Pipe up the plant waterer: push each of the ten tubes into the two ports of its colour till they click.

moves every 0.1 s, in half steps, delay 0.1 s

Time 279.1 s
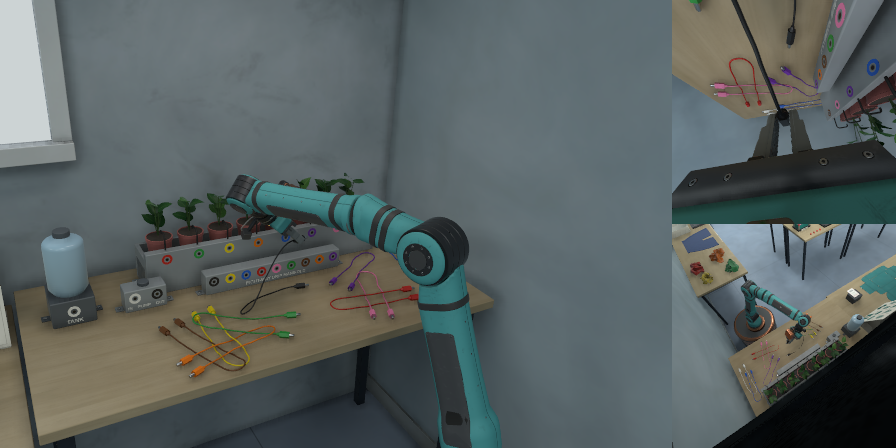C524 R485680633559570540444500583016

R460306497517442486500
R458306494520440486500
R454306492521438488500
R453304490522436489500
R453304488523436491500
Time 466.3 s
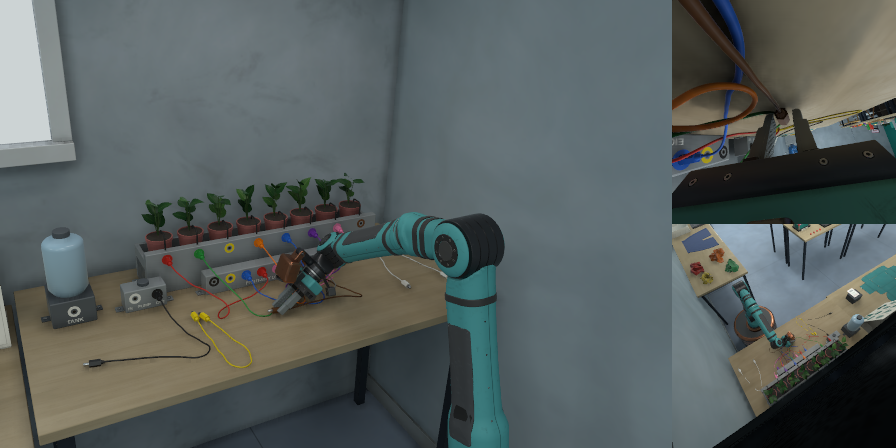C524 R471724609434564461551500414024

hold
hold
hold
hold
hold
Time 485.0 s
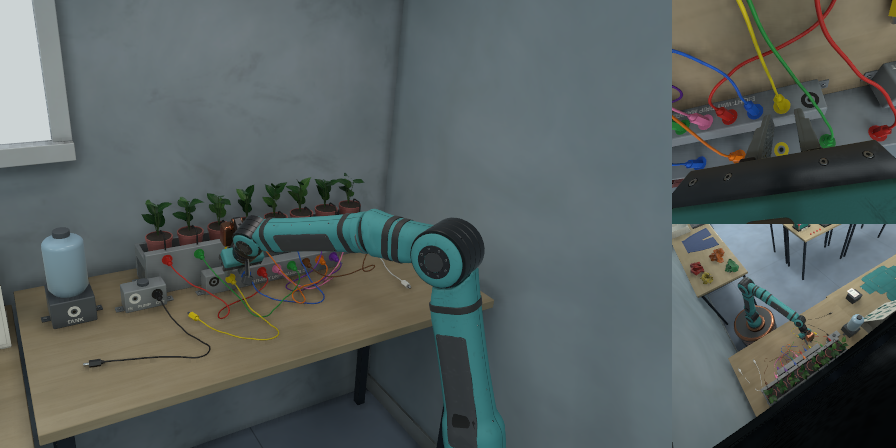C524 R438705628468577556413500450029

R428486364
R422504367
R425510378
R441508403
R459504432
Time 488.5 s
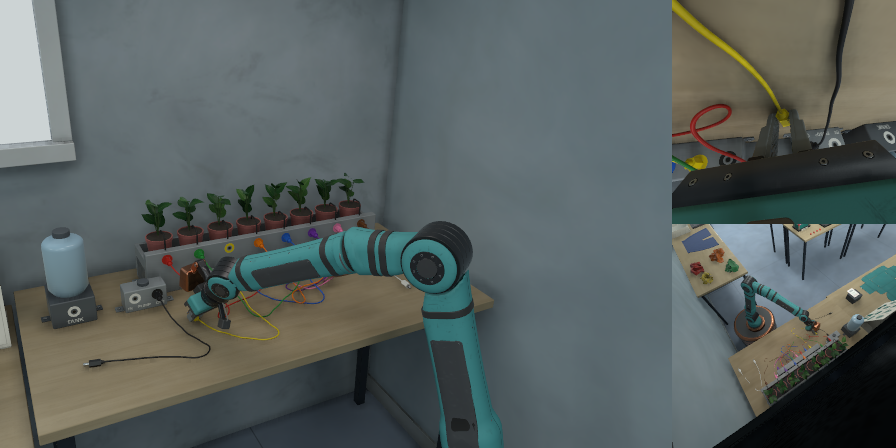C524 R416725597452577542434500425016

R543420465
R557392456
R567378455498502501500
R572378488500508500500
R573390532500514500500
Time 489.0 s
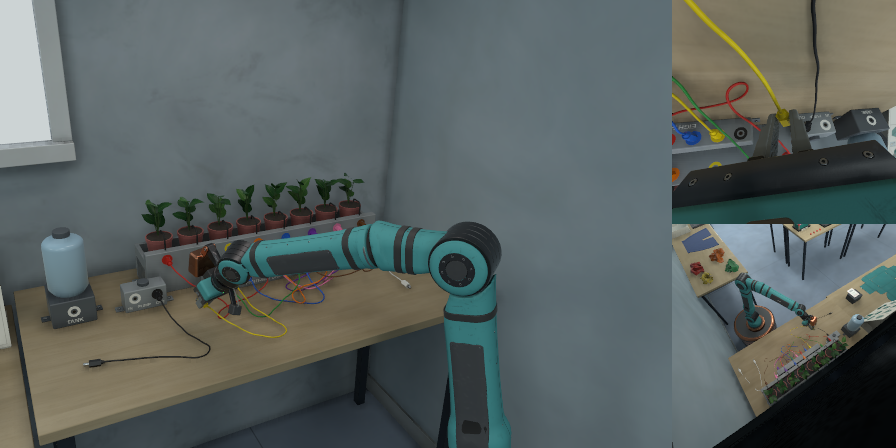C524 R425708590452577543434500425016

R566420586500522500500
R555452624500526500500
R544478647500528500500
R536492657500528500500
R532498661501528498500
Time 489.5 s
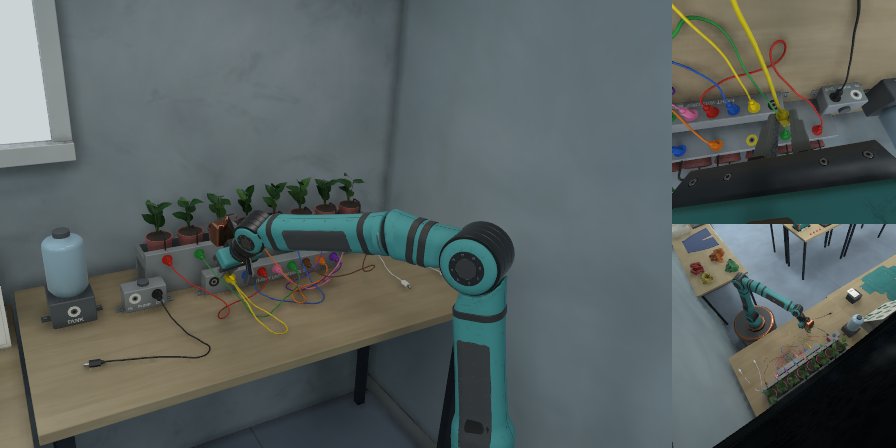C524 R436695609458577549424499436016

R527502661501528498500
R512510654501524498500
R497520641502518501500
R483524611
R481524577502506501500
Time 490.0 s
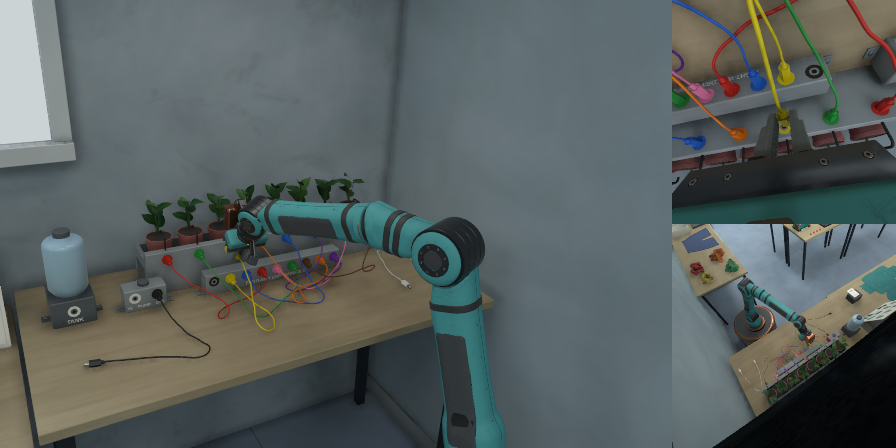C524 R439697639467577554414500449016

R486514543
hold
hold
hold
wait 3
R500498500
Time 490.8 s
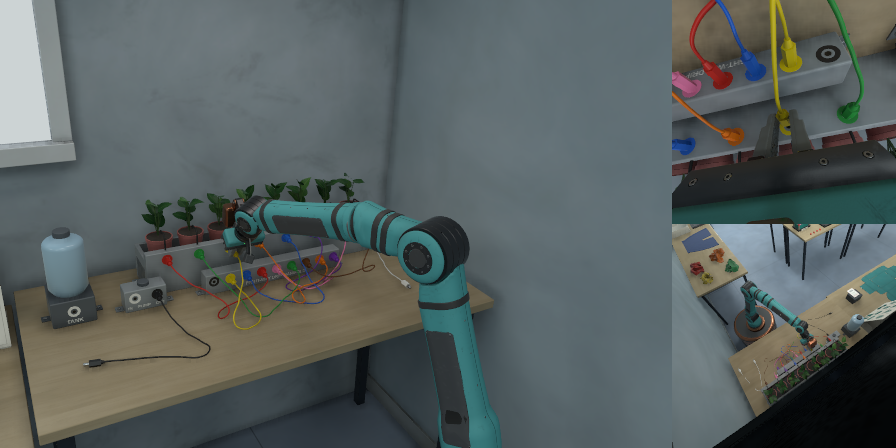C524 R436700646468577555413500450016

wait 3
R501496498
hold
hold
R498496503
R495496509
R492496514
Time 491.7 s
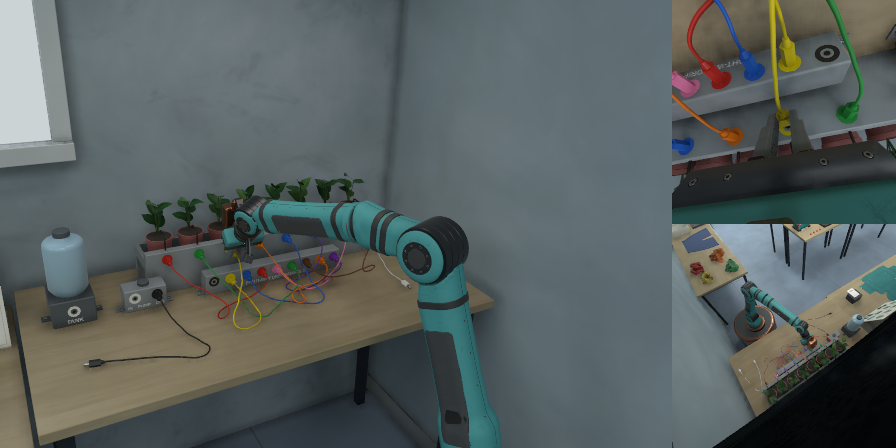C524 R436700647468577555413500450016

R492496518
R489496524502500501500
R487498527503500502500
R486500529505500503500
R485500530507500504500
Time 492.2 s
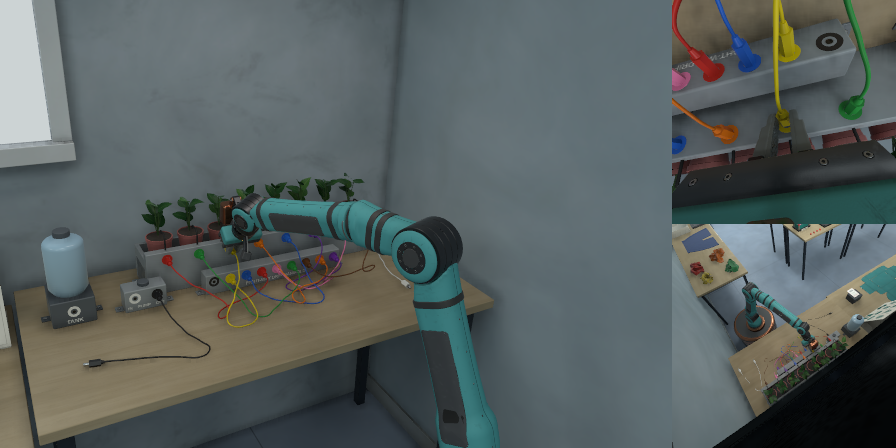C524 R434700650468577555413500450016

R487500527
hold
R493500512503498502500
R501498498500498500500
R502498497
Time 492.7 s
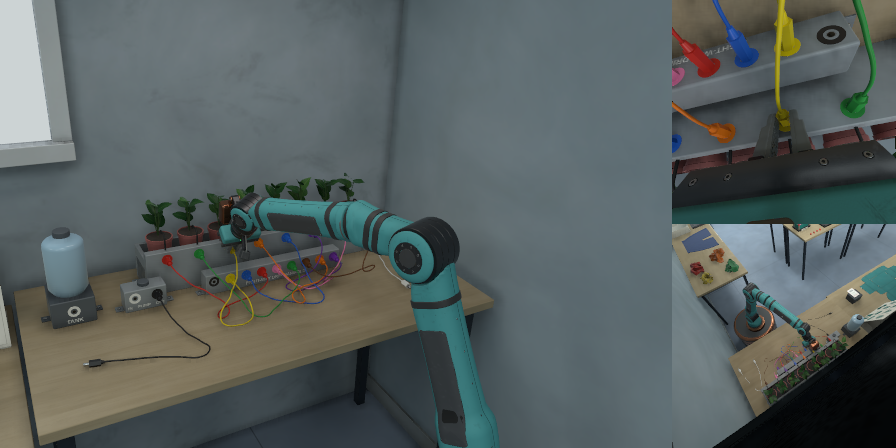C524 R433700652468577556413500450016

hold
hold
hold
R503496499
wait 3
R504496498500500500513
hold
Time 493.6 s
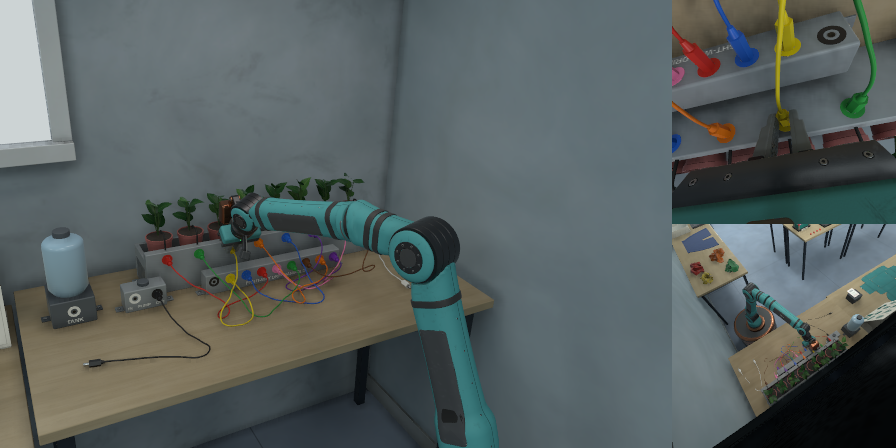C524 R433700652468577556413500450016

hold
R501496498
R502494497
R506484490
R510468471499498502500
R507448440499492502500
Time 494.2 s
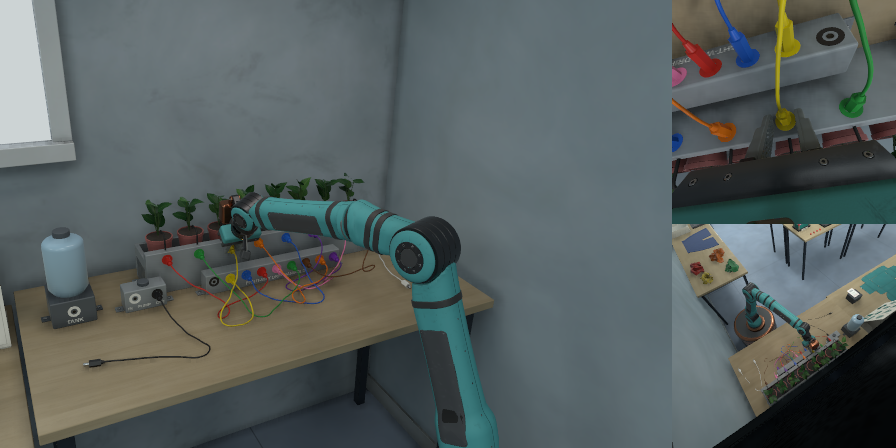C524 R433699651468577556413500450029

R494442406499482502500
R467454376500470500500
R442472358500460500500
R421492349500454500500
R413502347500450500500
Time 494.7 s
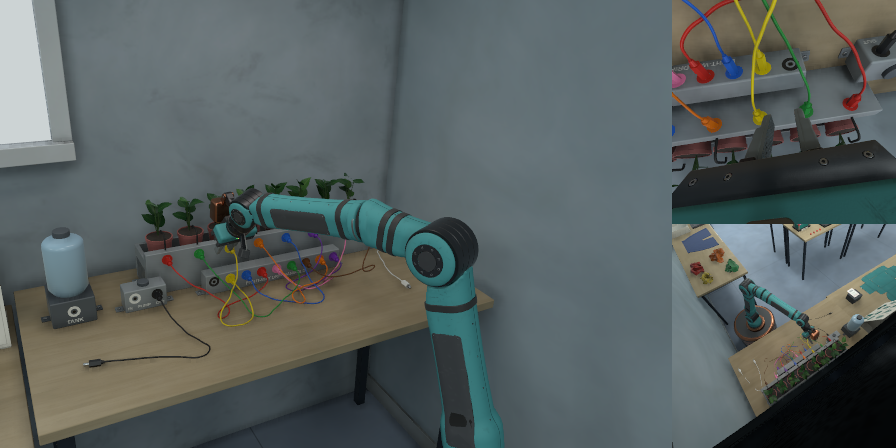C524 R428691630459577550423500437029

R409508346500448500500
R409508345499448501500
R410508345498448501500
R411510345498448501500
R410510346498446501500
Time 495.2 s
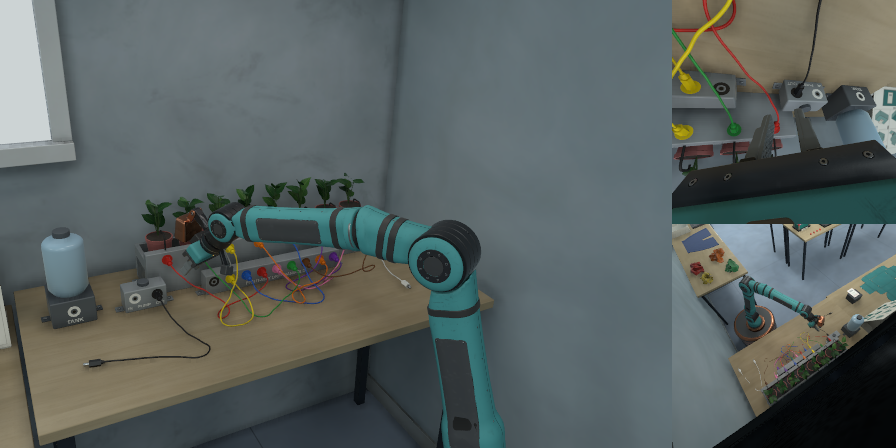C524 R411693600445577533448500414029

R410510346498446501500
R410510345498446501500
R413508343498446501500
R413508342498448501500
R415508347498448502500
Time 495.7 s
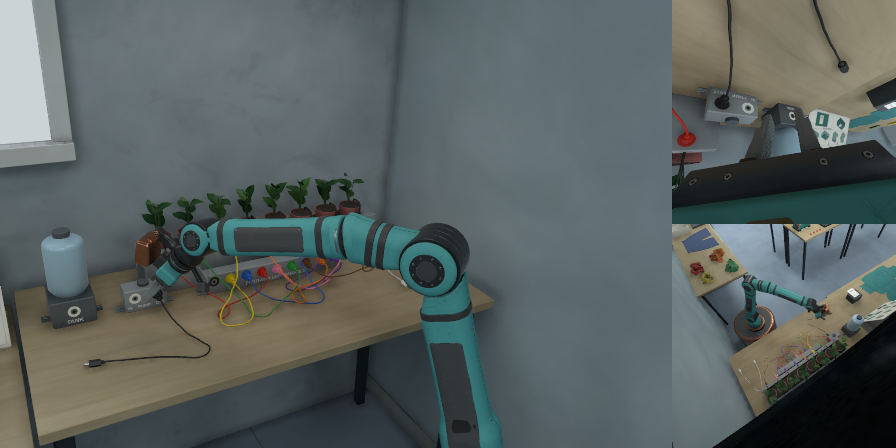C524 R393695570437577512482500402029

R418508355498450502500
R429508371498456502500
R445504401498466502500
R465502432498476500500
R481500464
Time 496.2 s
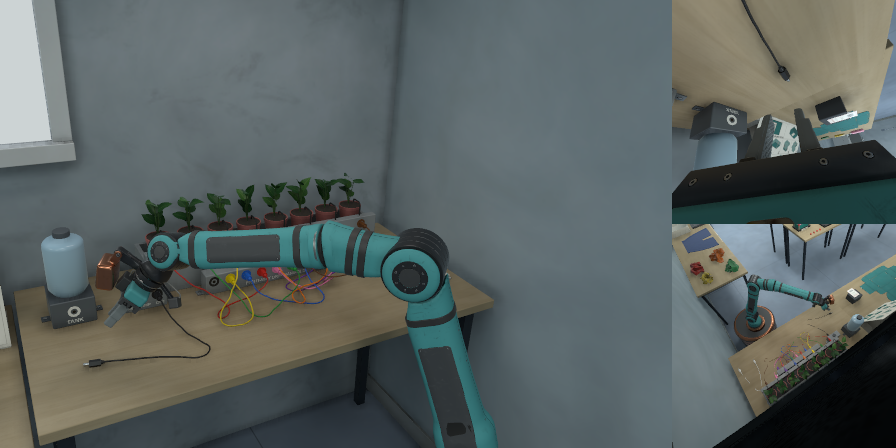C524 R378697545436577493511500401029

R494498485
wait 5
R504496501
hold
hold
R498508502502496502500
R490524502502492502500
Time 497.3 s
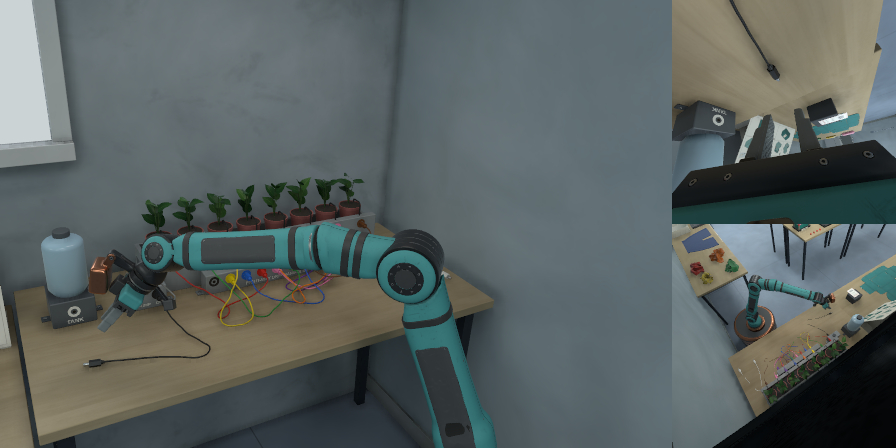C524 R377697542437577490515499401029

R477552504502484500500
R466576506500478500500
R464594507500476500500
R468602505500478500500
R481594503500484500500
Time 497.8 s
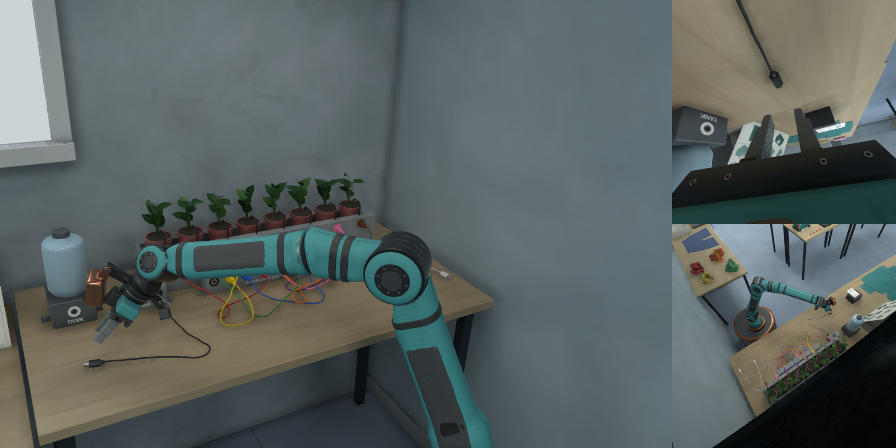C524 R372708543438577484525500403029

R490580499
R498560499
R500540500
R503522499
R502508501
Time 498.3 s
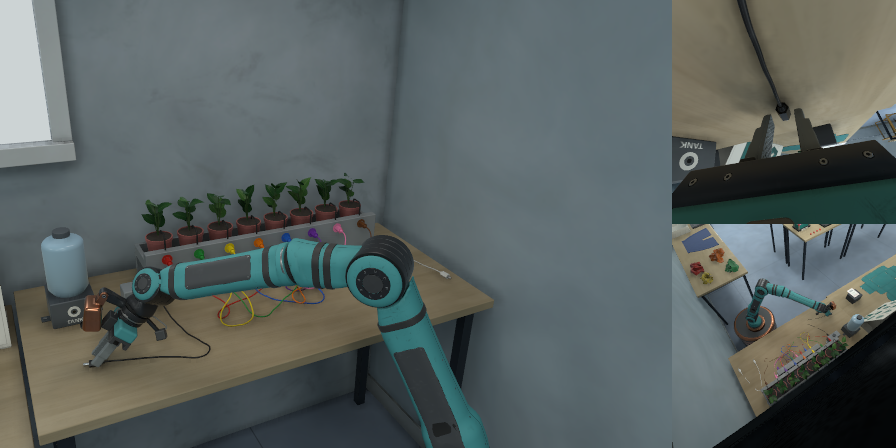C524 R369724543439577479532500405029

hold
hold
hold
R503496499499500502471
hold
hold
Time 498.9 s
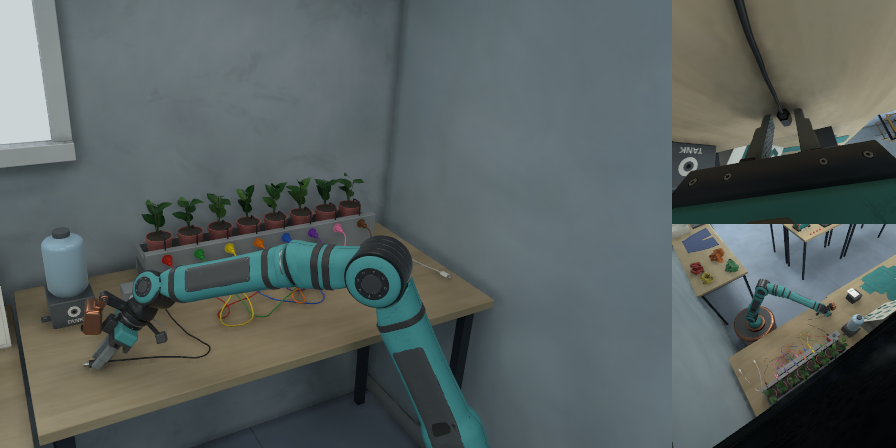C524 R369725543439577479532500405025

hold
R502488501
R502474501
R508448507500504500500
R516418520500514500500
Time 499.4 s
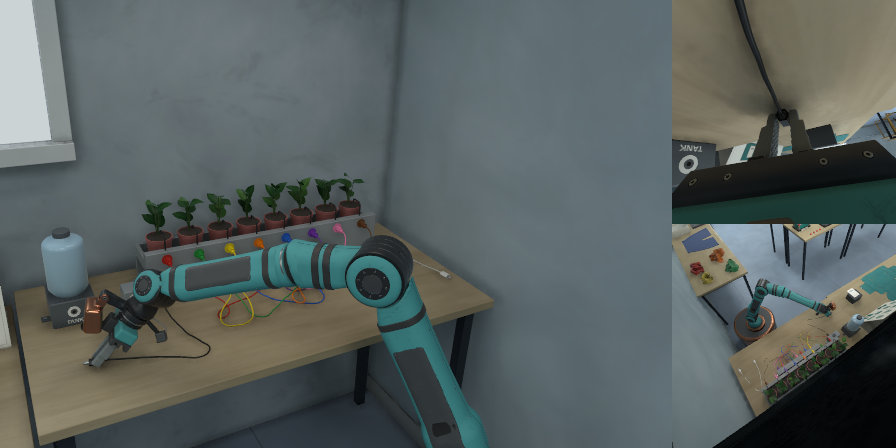C524 R369724543439576479532500405016

R535404547500534500500
R559412579500560500500
R577434606500580500500
R586454618502590500500
R586466620502592500500
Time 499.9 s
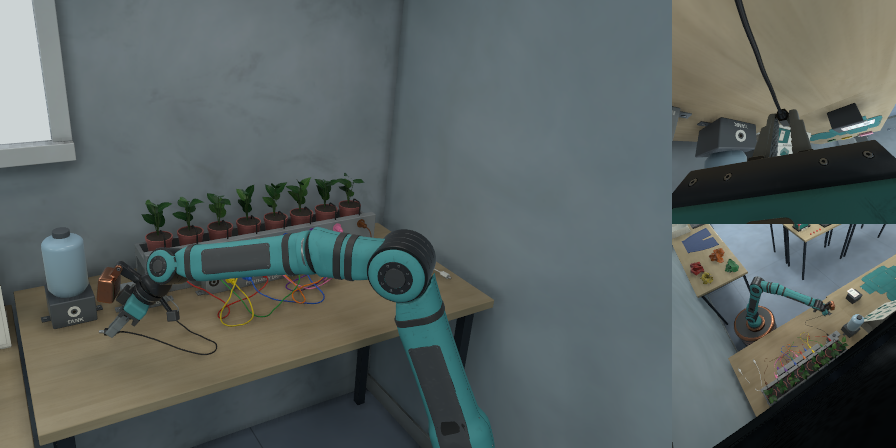C524 R378709555436577499501499400016

R589474621502592500500
R594476625502592500500
R601474630502586499500
R607472634502578499500
R609472635502564499500
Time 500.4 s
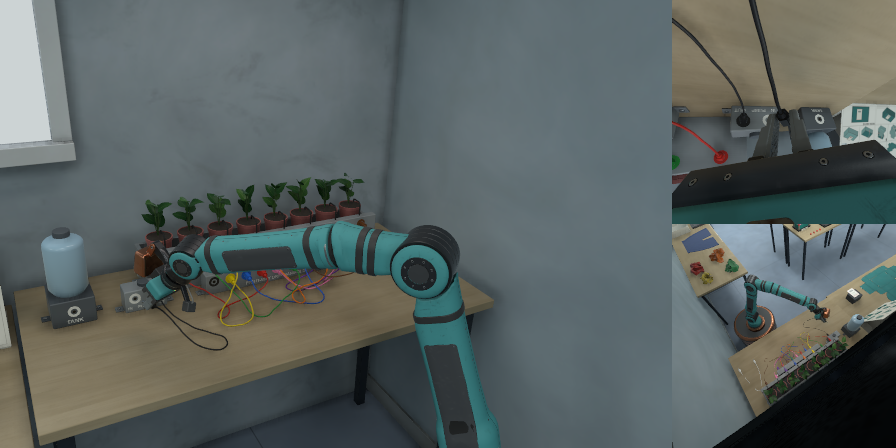C524 R395704580447577535444499417016

R611472634502552499500
R612474633501542499500
R610476631500534500500
R606494629500530500500
R599518626500526500500
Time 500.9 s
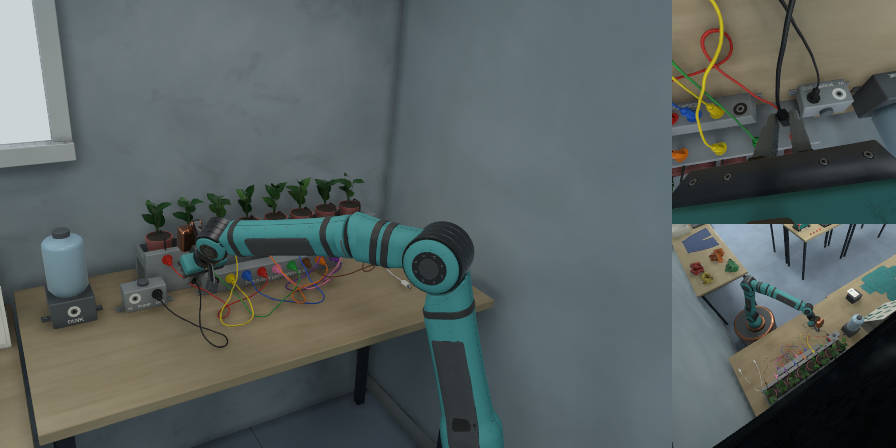C524 R416699606461577551420499440016

R579556605501522498500
R552588576
R527596543501508498500
R510582522
R504552509
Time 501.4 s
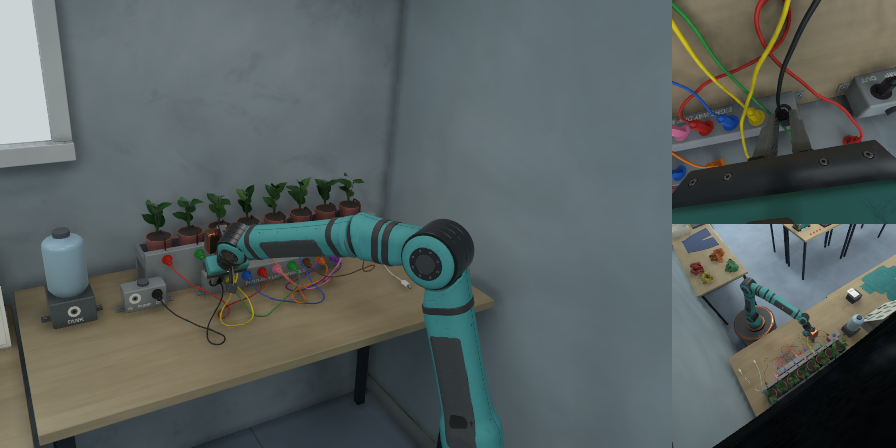C524 R428712623467577555414500449016

hold
R503508499
hold
hold
hold
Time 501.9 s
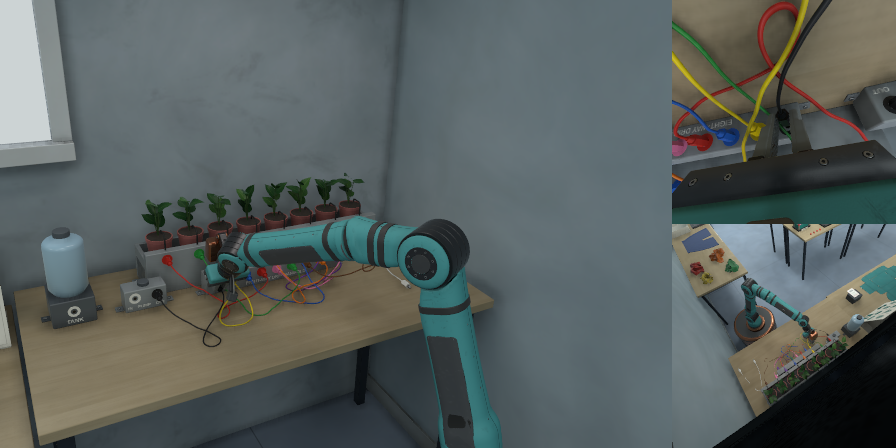C524 R428717623468577555414500450016

R500498504
R497498510
R493498517
R492498518
R489496523502500501500
R487496527503500502500
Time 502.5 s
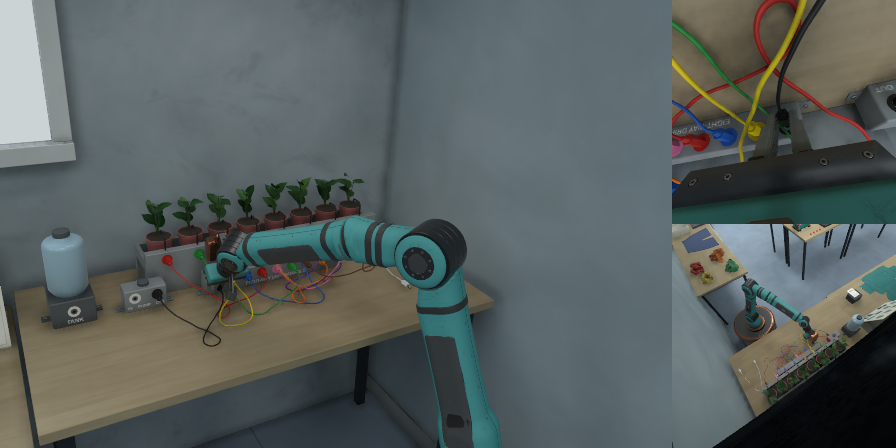C524 R427717625468577555414500450016

R486496531505502503500
R485498533506500506500
R487498530508500507500
R488498525
R496498511503500502500
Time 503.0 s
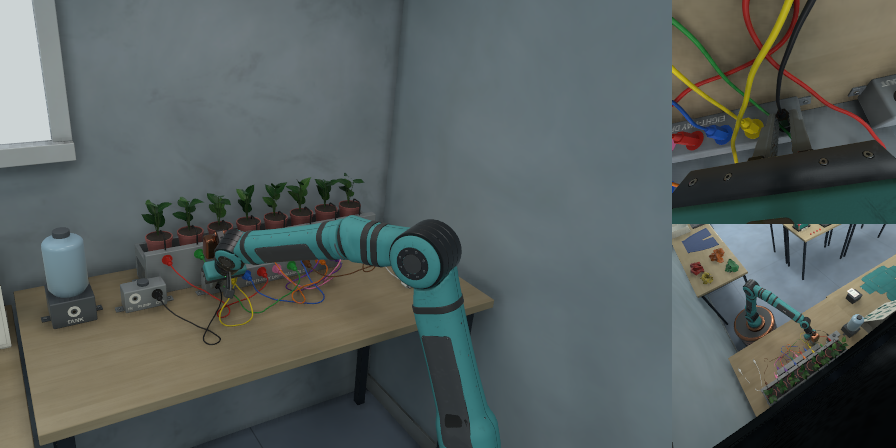C524 R425717628468576556413500450016

R500496500500500500500
R501496498
R501498498500500500500
hold
hold
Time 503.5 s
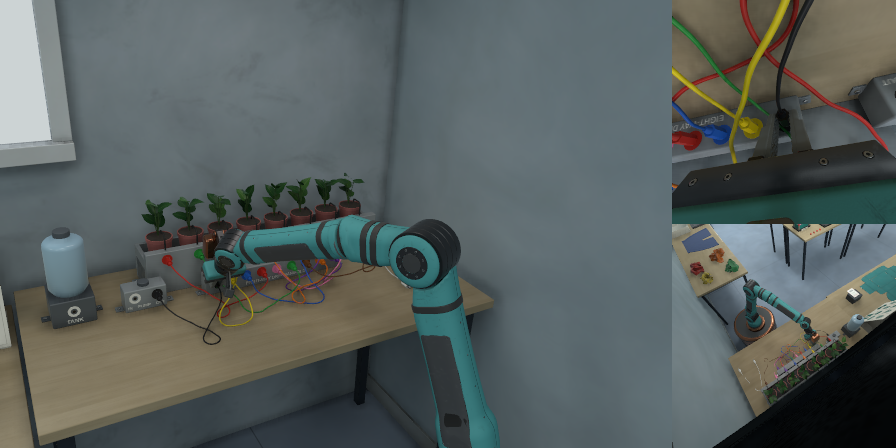C524 R425717629468577555413500450016

hold
R503496499
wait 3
R503496499500500500513
hold
hold
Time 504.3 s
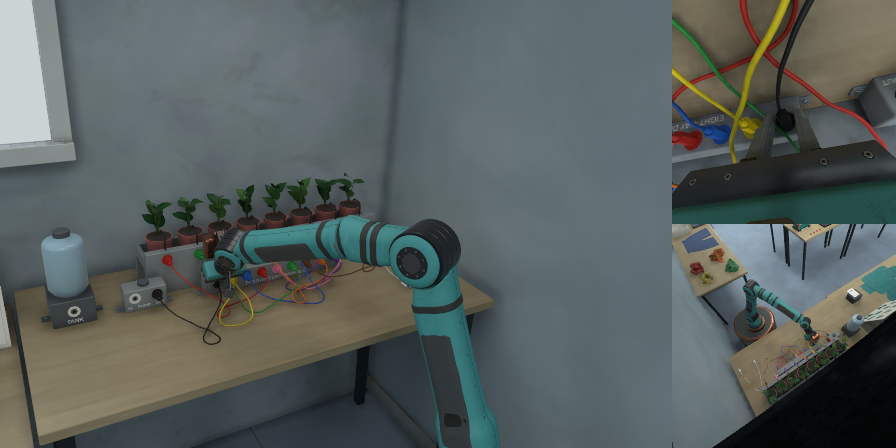C524 R425717628468577556413500450029

hold
R504492498
R506480494
R513458485
R528426475500504500500
R554406474500514500500
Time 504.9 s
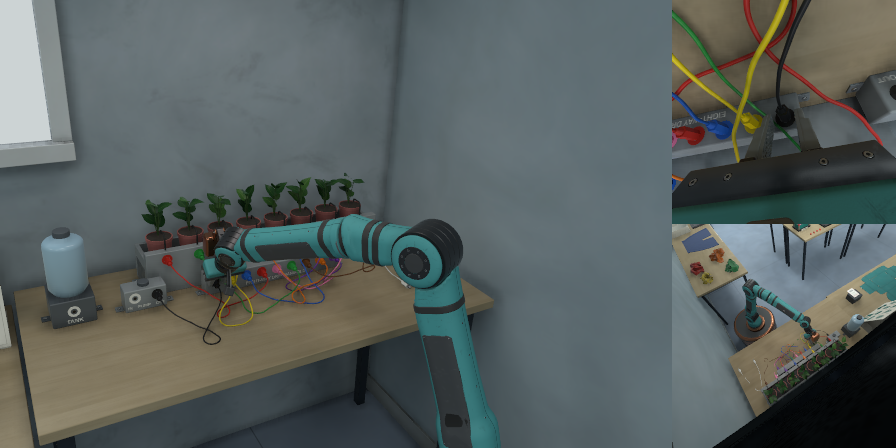C524 R426714627468577556413500450029

R594406489500532500500
R628426511500550500500
R655458535500564500500
R668484550500572500500
R674500559500578500500
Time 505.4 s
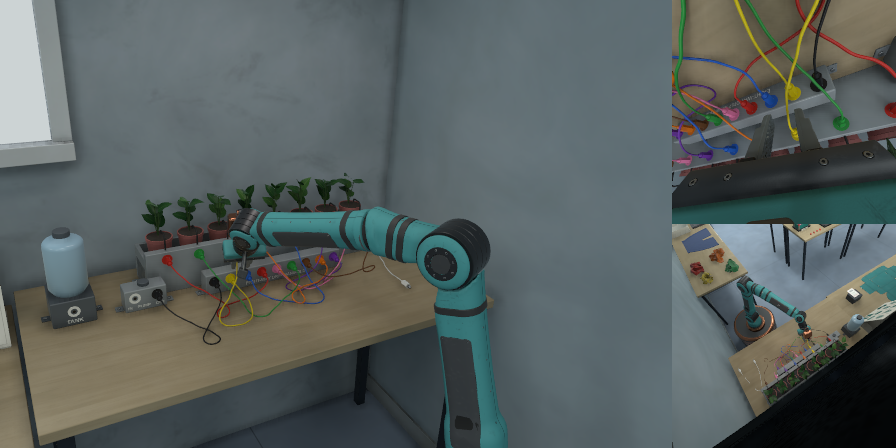C524 R446699628483577562403499474029

R675506560500580498500
R677508561500580498500
R676508557500580498500
R677508557500580498500
R676508556500580498500
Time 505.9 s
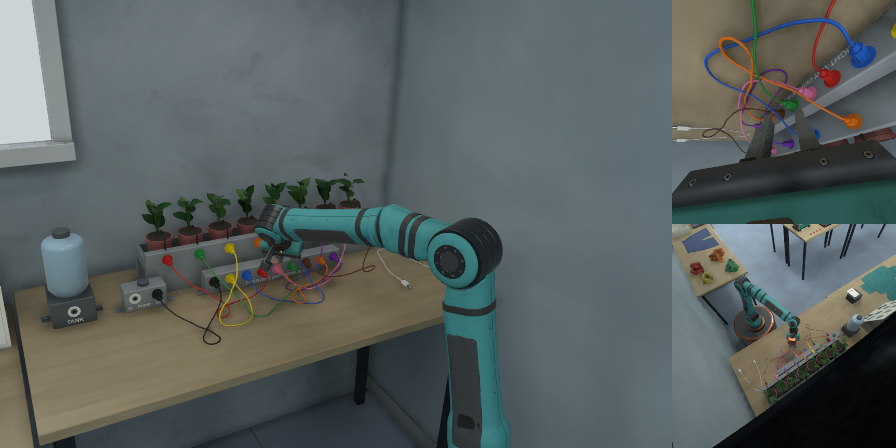C524 R480701639516577562404499527029

R674508554499580498500
R674510552501580497500
R672510551501580497500
R673510550500580497500
R669510550499580499500
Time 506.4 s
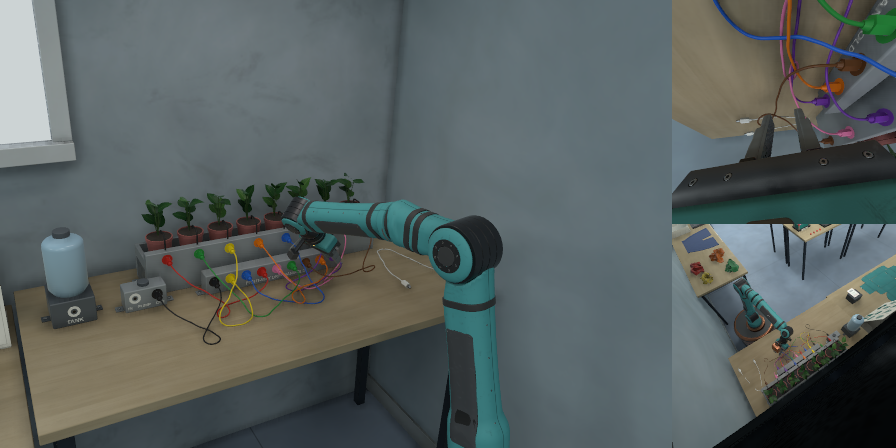C524 R514703650545577545431499572029

R669508549498580499500
R668508548499580497500
R668510548499580497500
R664510548499580497500
R663510547499580498500
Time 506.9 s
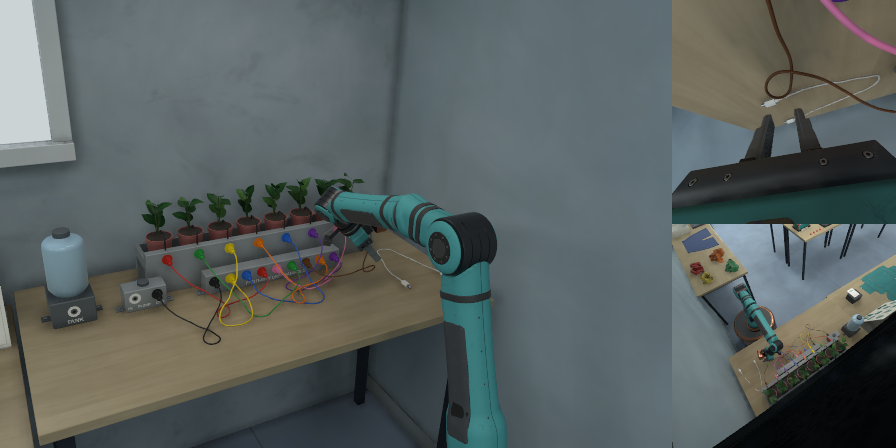C524 R546705660562577514477500597029

R662510547500580498500
R661510547500580498500
R660508547500580498500
R655508545500578498500
R646508544499574498500
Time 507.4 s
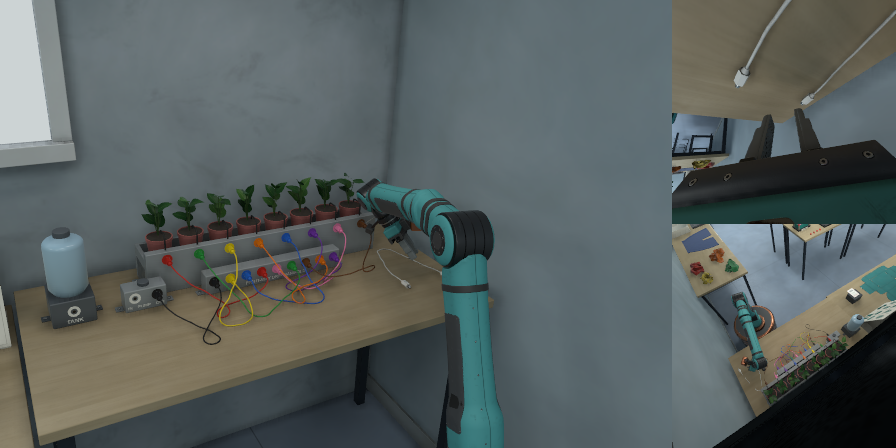C524 R577707669560577480531500595029

R626506537499564498500
R598504529499550498500
R564500519499532498500
R534498510500518500500
R514496501
